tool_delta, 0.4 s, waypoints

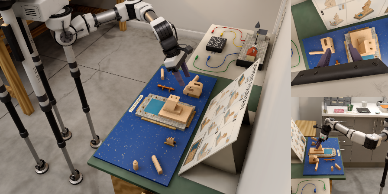R 133 674 884, 39 90 -19, -45 1 -90, 56. Base. Camera 807, -3 66 75, 100 5 0

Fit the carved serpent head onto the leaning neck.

R505443541499532500500 B500500500
